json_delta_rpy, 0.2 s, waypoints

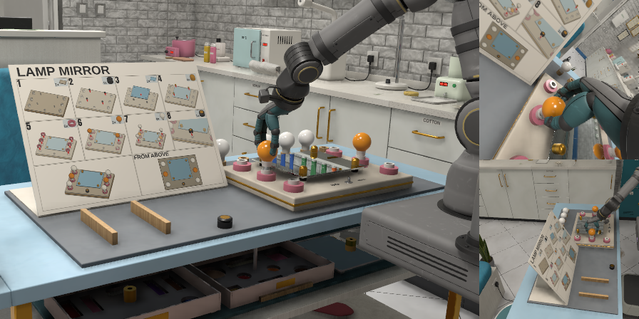R 453 191 950, -2 2 -100, 98 -18 -2, 36, tips 12 15 104, 20 64 106, 4 64 105. Base. Camera -549 951 1234, 80 -55 -24, -56 -83 4

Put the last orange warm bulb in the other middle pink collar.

{"arm": {"position": {"x": -0.4, "y": 0.6, "z": -1.2}, "rotation": {"roll": -0.5, "pitch": -0.6, "yaw": -35.0}, "grip": 0.27, "thumb": {"thumb_x": 2.6, "thumb_y": 16.2, "thumb_z": -3.2}, "index": {"index_x": -1.2, "index_y": -9.9, "index_z": -2.4}, "middle": {"middle_x": 0.0, "middle_y": -7.5, "middle_z": -1.7}}, "base": {"forward": 0.0, "left": 0.1, "turn_left": 0.0}}
